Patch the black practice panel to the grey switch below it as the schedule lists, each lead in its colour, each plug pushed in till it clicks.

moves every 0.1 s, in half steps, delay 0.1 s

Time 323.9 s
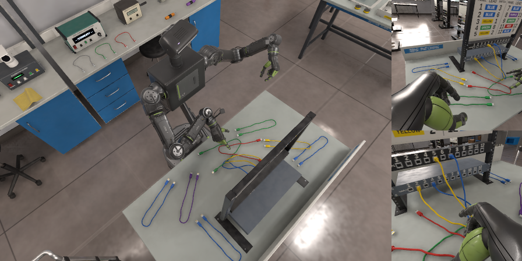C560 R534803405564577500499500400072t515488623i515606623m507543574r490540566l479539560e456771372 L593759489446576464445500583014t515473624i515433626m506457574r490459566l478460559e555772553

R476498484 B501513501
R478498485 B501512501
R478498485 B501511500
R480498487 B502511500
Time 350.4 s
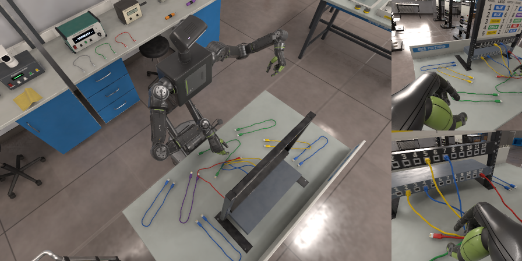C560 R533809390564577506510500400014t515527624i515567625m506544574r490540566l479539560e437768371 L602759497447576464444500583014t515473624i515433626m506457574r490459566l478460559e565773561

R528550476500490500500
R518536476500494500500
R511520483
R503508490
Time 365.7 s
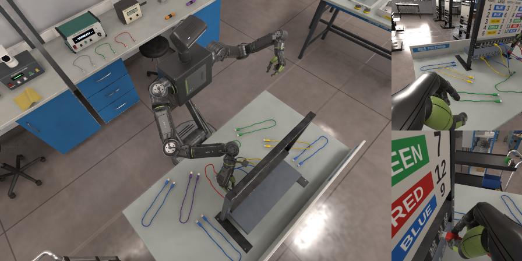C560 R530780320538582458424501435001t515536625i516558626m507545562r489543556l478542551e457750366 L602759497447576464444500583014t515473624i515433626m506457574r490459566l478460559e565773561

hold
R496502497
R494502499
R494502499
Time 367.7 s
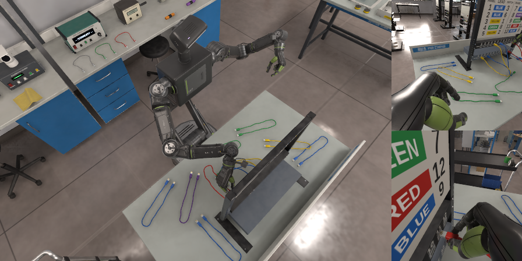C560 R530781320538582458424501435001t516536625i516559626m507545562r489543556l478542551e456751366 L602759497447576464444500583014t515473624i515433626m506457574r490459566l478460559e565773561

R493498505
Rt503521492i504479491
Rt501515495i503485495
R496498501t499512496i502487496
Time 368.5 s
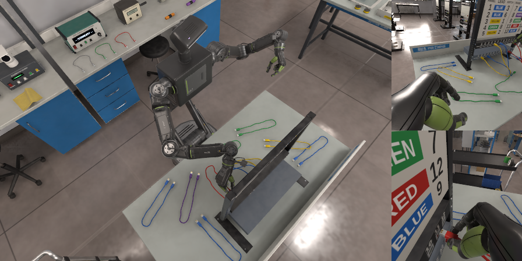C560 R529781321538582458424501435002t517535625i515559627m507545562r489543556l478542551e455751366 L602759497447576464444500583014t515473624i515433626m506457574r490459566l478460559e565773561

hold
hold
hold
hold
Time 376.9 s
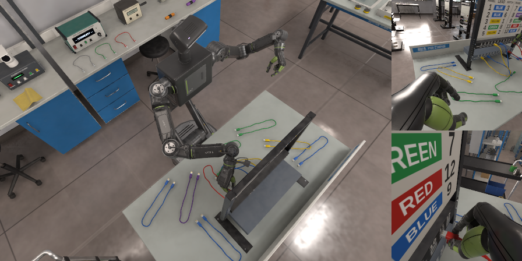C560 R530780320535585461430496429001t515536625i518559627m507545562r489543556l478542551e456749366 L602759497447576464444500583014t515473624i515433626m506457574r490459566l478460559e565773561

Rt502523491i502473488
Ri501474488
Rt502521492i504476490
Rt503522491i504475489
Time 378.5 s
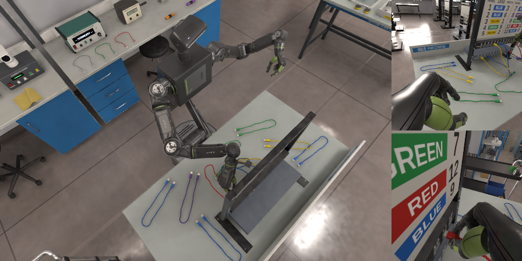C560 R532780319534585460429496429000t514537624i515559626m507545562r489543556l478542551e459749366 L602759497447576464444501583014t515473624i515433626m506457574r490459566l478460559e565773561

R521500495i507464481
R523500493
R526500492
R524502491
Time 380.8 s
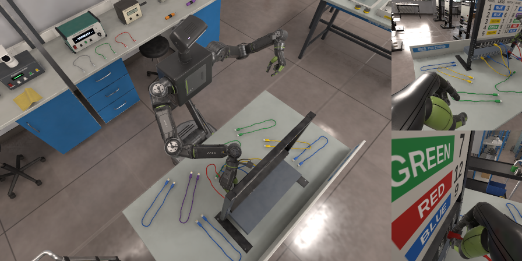C560 R534780318535585461430496429001t513537624i515561627m507545562r489543556l478542551e460749366 L602759497447576464444500583014t515473624i515433626m506457574r490459566l478460559e565773561

Rt501496500i500505500
Rt502494500i500504499m500499505r500498503l501498503
Ri500502499m500499504r501497504l500499503
Ri500499499m499499508r500498506l500499504
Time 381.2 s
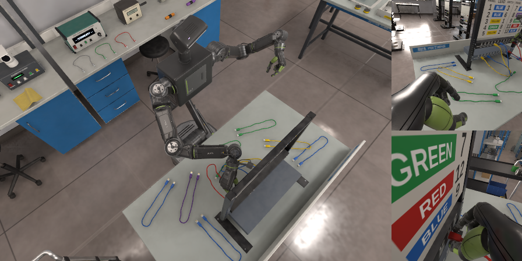C560 R534780317535585461430496429008t514532624i515565626m507544565r490542558l478541552e460749366 L603759497447576464444500583014t515473624i515433626m506457574r490459566l478460559e565773561

Rt501500500m499500505l500499502
Rr500500503l501498504
Ri500498500m500500502r500500502
Rm500500502r500500502l501499503
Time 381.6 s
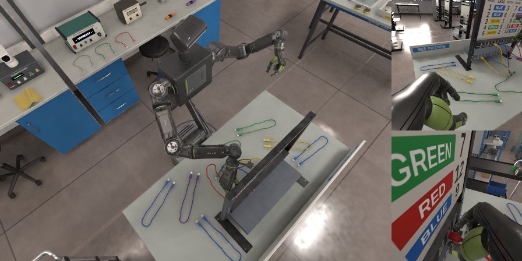C560 R534780318535585461430496429009t515531624i516565626m506544571r490540563l478539557e459749366 L602759497447576464444500583014t515473624i515433626m506457574r490459566l478460559e565773561

Rm500500502r500500502
R496496501m500500502r500500502l500500502
R495492503m500500502
R491486507t500496500i499504499r500500501
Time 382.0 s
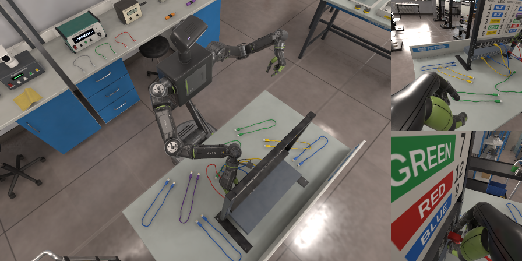C560 R533780318535585461430496429008t515531624i516563626m506544573r490540565l479539560e459749366 L602759497447576464444500583014t515473624i515433626m506457574r490459566l478460559e565773561

R484474514
R472464524499502496500t500496500e475488490
R459458540495504491500i500502500e461490488
R447458555494504489500e451498489
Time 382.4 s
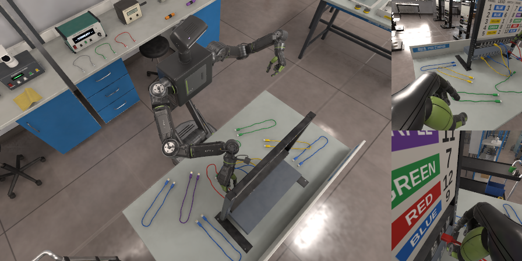C560 R529773323537583459429497430014t515527624i515567625m506544574r490540566l478539560e454747364 L603759497447576464444500583014t515473624i515433626m506457574r490459566l478460559e565773561

R442462560494504487500e451502491
R445464558494506487500e453482489
R457474544495504491500e465464489
R471484528497502493500e477458490
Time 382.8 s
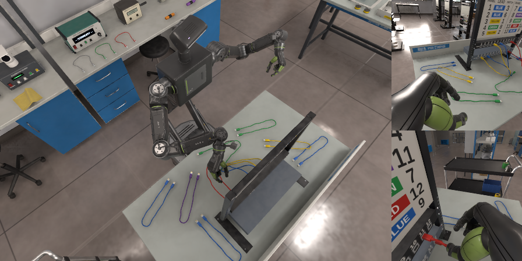C560 R518765335543578453427499432014t515526624i515567625m506544574r490540566l478539560e444743362 L602759497447576464444501583014t515473624i515433626m506457574r490459566l478460559e565773561

R486494512498502498500e489474494
R493496503
hold
hold
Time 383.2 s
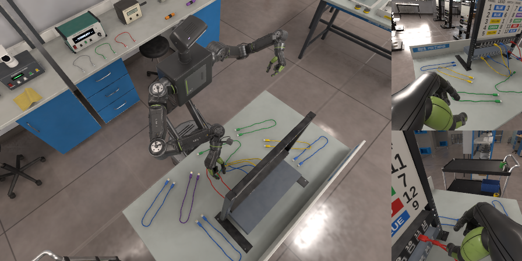C560 R517765337543577452426500433014t515526624i515567625m506544574r490540566l478539560e442740361 L603759497447576464444500583014t515473624i515433626m506457574r490459566l478460559e565773561

hold
B500494496
B500483488
B500470479
B499459471
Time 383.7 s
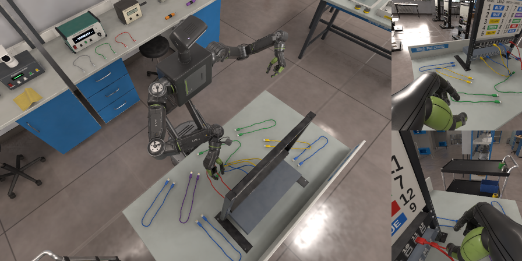C560 R511764334541577451425499434014t515526624i515567625m506544574r490540566l478539560e433740358 L600760492445576465446501584014t515474624i515433626m506457574r490459566l478460559e563773553

B499449465
B499443460
B498439458
B498439457
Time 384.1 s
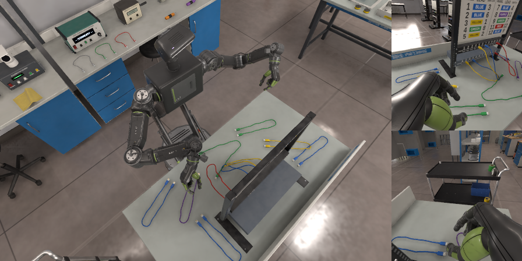C560 R475765313536577447418500443014t515526624i515567625m506544574r490540566l478539560e400740347 L582759461442577471456500590014t515473624i515433626m506457574r490459566l478460559e552773526

B498440458
B498445460
B499451465
B500460472
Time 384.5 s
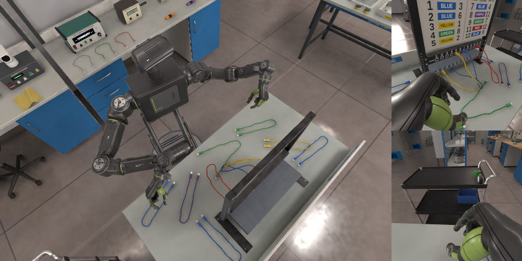C560 R435765298530577443411500453014t515526624i515567625m506544574r490540566l478539560e367740341 L559759432439577479467500594014t515473624i515433626m506457574r490459566l478460559e538773500

B500471480
B500483488
hold
hold
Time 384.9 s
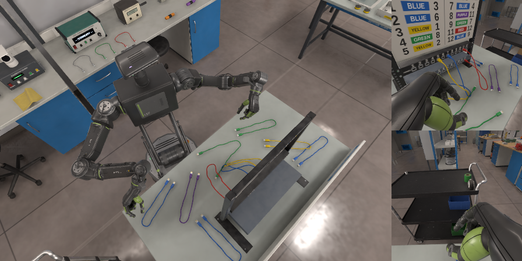C560 R417765292527577442409500458014t515526624i515567625m506544574r490540566l478539560e355740339 L548759419438577482472500596014t515473624i515433626m506457574r490459566l478460559e532773491

hold
hold
hold
R492500499500500498500
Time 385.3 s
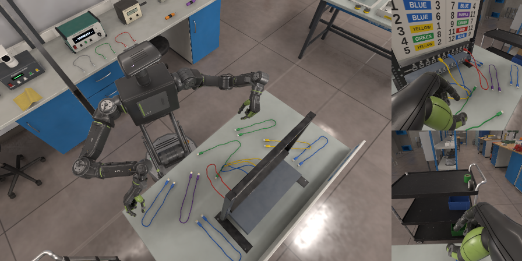C560 R419765293526577442409499458014t515526624i515567625m506544574r490540566l478539560e355740339 L549759420438576482472500596014t515473624i515433626m506457574r490459566l478460559e533773492

hold
hold
hold
hold
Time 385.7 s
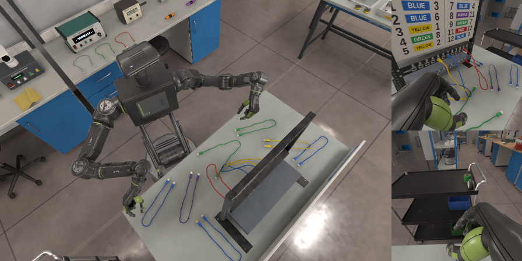C560 R418765293527577442409500458014t515526624i515567625m506544574r490540566l478539560e355740339 L549759420438576482472500596014t515473624i515433626m506457574r490459566l478460559e533773492

R491498505500494500500 L489504492500498500500e496498512
R481498507500488500500 L476514482500494500500e488500523
R468496513500480500500 L458528467500488500500e477518517
R459494520500470498500 L444542453500484500500e469536507
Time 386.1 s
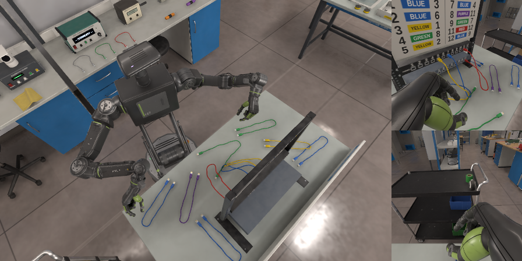C560 R416765294530577444412500453014t515526624i515567625m506544574r490540566l478539560e348740341 L546761417439576480469500595014t515474624i515433626m506457574r490459566l478460559e530774495

R452494523500464498500 L438550444498482500500
R450494523500462500500 L436550442498480498500
R452494523500462500500 L434552441500480498500
R454494523500462500500 L434552441500480500500
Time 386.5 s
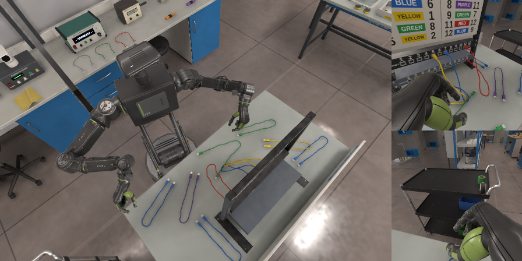C560 R407764299544577453427500431014t515526624i515567625m506544574r490540566l478539560e328737351 L533773405442577472456500590014t515474624i515433626m506457574r490459566l478460559e523782495

R454494525500462500500 L436554442498478500500
R454494525502462500500 L438554442498478500500
R454494525502462500500 L442556443500478500500
R454494523500462498500 L448560442500478500500e451548466
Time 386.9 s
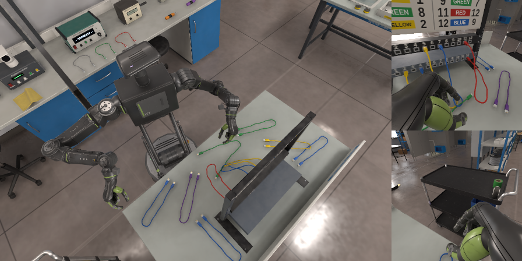C560 R398763305555577468450500414014t515526624i515567625m506544574r490540566l478539560e310732368 L520785391447577464443500582014t515474624i515433626m506457574r490459566l478460559e515790492

R456494524500462498500 L458566441498476500500
R456496524500462500500 L465570440498474500500
R456494524500462500500 L471574441500474500500
R456494524502462500500 L476574444500476500500
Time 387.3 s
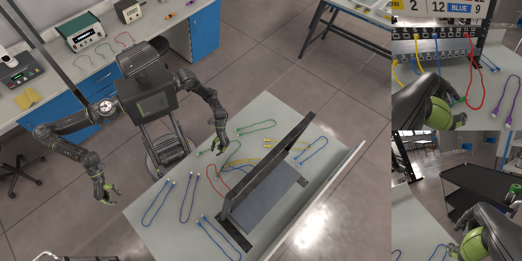C560 R388762311562577484476500403014t515526624i515567625m506544574r490540566l478539560e300726387 L511800378454576454429500571014t515474624i515433626m506457574r490459566l478460559e501801483

R458494524502462500500e479484561 L491568450500478498500
R460494524500460500500e484490552 L510562459500482498500
R460494524500460500500 L527554468500486500500
R462492525500462500500 L534546475500490500500
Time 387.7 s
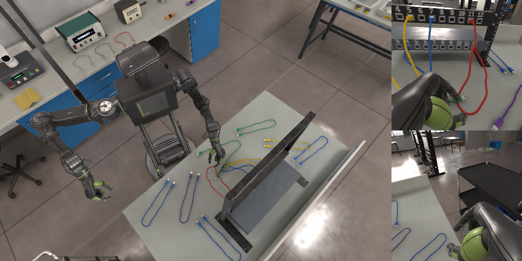C560 R379761316564577502503500400014t515526624i515567625m506544574r490540566l478539560e296723398 L510815367462577449420500560014t515474624i516433626m506457574r490459566l478460559e491806476

R462492525500460498500 L531532482500494500500
R462494525500460498500 L520520489500496500500
R462494525500460500500
R462492525500460500500
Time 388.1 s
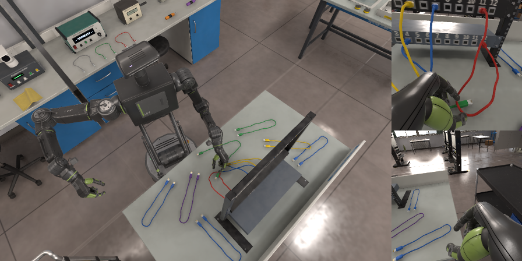C560 R370760322561576520531500405014t515526624i515567625m506544574r490540566l478539560e296725401 L515821363464577447417499556014t515474624i516433626m506457574r490459566l478460559e491806473

R464492525500462500500
R466494523500466500500
R475496516500474500500
R486496510500482500500
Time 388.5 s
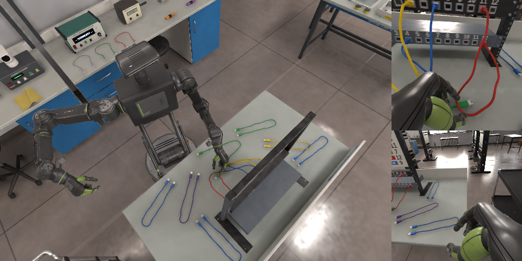C560 R361759327554577534554499416014t515526624i515567625m506544574r490540566l478539560e296727400 L515821363464577447417500556014t515474624i516433626m506457574r490459566l478460559e490806474

R495496505
hold
hold
R502498502
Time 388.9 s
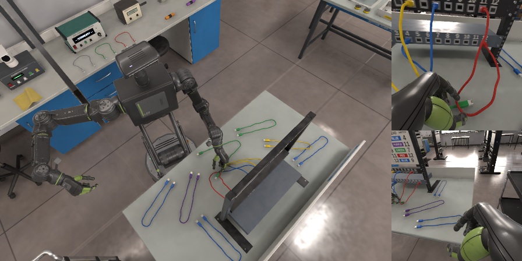C560 R360759328552577537559499419014t515526624i515567625m506544574r490540566l478539560e296727399 L515821363464577447417500556014t515474624i516433626m506457574r490459566l478460559e490806474

L502500500
hold
R504498501
R506498501
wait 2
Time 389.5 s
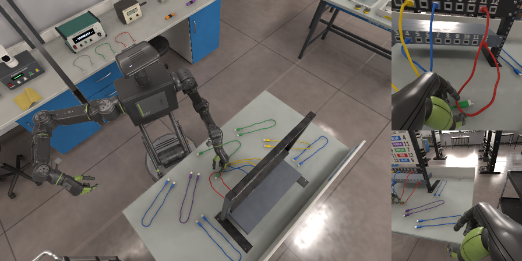C560 R360759328552577537559500419014t515526624i515567625m506544574r490540566l478539560e296727399 L515821363464577447417500556014t515474624i516433626m506457574r490459566l478460559e491806473

hold
L507498507
L513498510
R502498502 L514500512
L512500512
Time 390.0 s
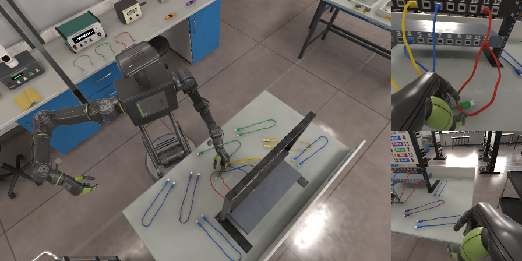C560 R360759328552577537559500419014t515526624i515567625m506544574r490540566l478539560e296727399 L517821365464577447417500556014t515474624i516433626m506457574r490459566l478460559e492805475

L509500507
hold
hold
hold
hold
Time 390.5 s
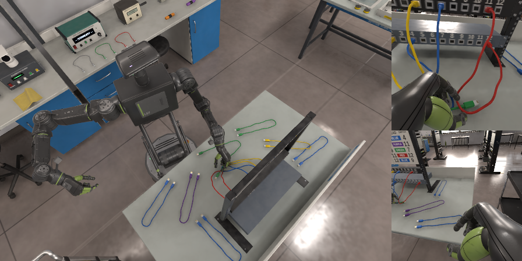C560 R360759328552577537559500419014t515526624i515567625m506544574r490540566l478539560e296727399 L518821366464577447417500556014t515474624i516433626m506457574r490459566l478460559e492805476

hold
L504500503
L506500503
hold
L502500500
hold
L502498500
L503486507
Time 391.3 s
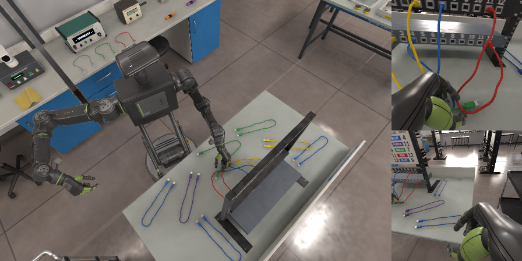C560 R360759328552577537559500419014t515526624i515567625m506544574r490540566l478539560e296727399 L519821366464577447417500556014t515474624i516433626m506457574r490459566l478460559e493805476

L506470515
L507464519
L507464517
L504476511
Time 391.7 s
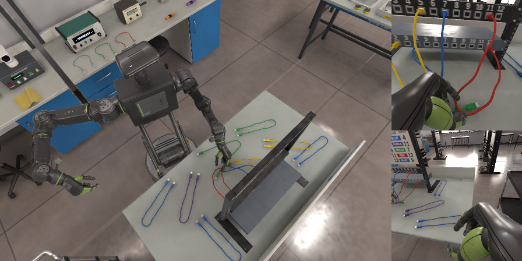C560 R360759328552577537559500419014t515526624i515567625m506544574r490540566l478539560e296727399 L520815368464577447417500556014t515474624i516433626m506457574r490459566l478460559e495804478

L501490504
hold
hold
hold
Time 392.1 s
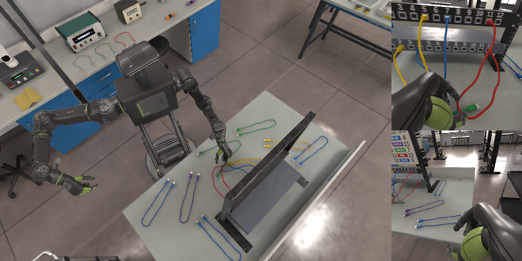C560 R360759328552577537559500419014t515526624i515567625m506544574r490540566l478539560e296727399 L520813369464577447417500556014t515474624i516433626m506457574r490459566l478460559e495804478

hold
hold
hold
hold
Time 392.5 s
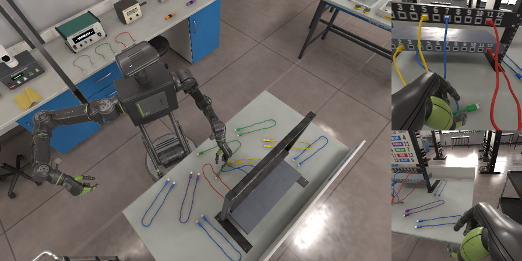C560 R360759328552577537559500419014t515526624i515567625m506544574r490540566l478539560e296727399 L520813369464577447417500556014t515474624i516433626m506457574r490459566l478460559e495804478

hold
hold
hold
hold
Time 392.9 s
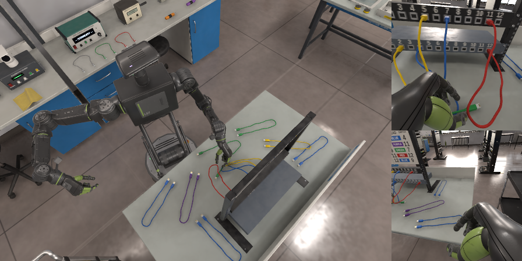C560 R360759328552577537559500419014t515526624i515567625m506544574r490540566l478539560e296727399 L520813369464577447417500556014t515474624i516433626m506457574r490459566l478460559e495804478

hold
hold
hold
hold
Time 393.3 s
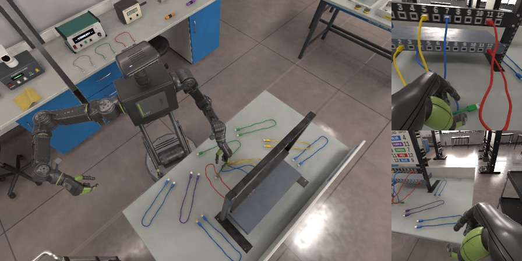C560 R360759328552577537559500419014t515526624i515567625m506544574r490540566l478539560e296727399 L520813369464577447417500556014t515474624i516433626m506457574r490459566l478460559e495804478

hold
hold
hold
hold
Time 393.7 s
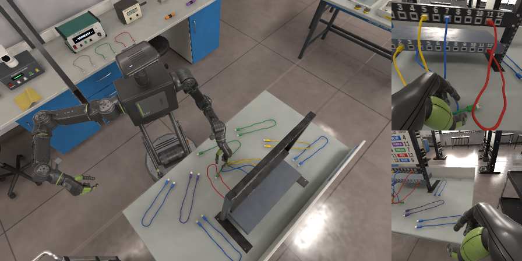C560 R360759328552577537559500419014t515526624i515567625m506544574r490540566l478539560e296727399 L520813369464577447417500556014t515474624i516433626m506457574r490459566l478460559e495804478

hold
hold
L504506501
L506516501
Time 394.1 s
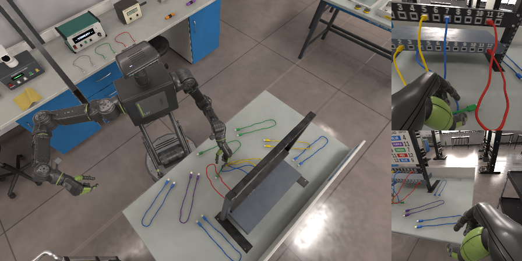C560 R360759328552577537559500419014t515526624i515567625m506544574r490540566l478539560e296727399 L520813369464577447417500556014t515474624i516433626m506457574r490459566l478460559e495804478

L506528501
L504536499
L503536494
L500534490
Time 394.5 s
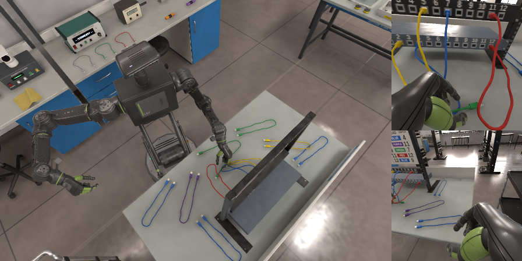C560 R360759328552577537559500419014t515526624i515567625m506544574r490540566l478539560e296727399 L521820369464577447417500556014t515474624i515433626m506457574r490459566l478460559e494804478

L498524490
L499514494
L500506498
hold
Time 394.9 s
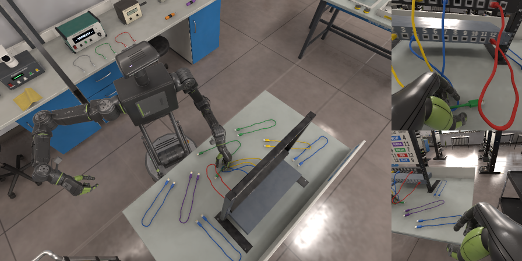C560 R360759328552577537559500419014t515526624i515567625m506544574r490540566l478539560e296727399 L520825367464577447417500556014t515474624i516433626m506457574r490459566l478460559e493805477

Lm501500500
hold
L500500498t500498500i500501500
L496500487500502500500t500493499i500506499m500500499r500500499
L491502476500504500500t500499500i500501500m499500500r500501500
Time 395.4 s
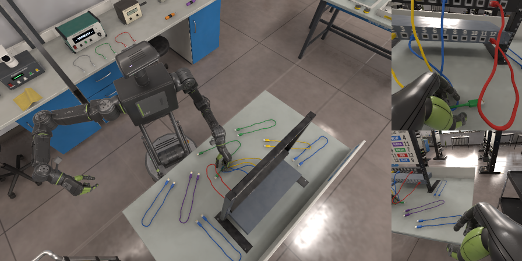C560 R360759328552577537559499419014t515526624i515567625m506544574r490540566l478539560e296727399 L520825366464577447417500556011t515472624i516434625m507457574r490459566l478460559e493805476

L487504464500506500500i500501500
L484506457500508500500
L487512468t500501500
L494516485498502500500
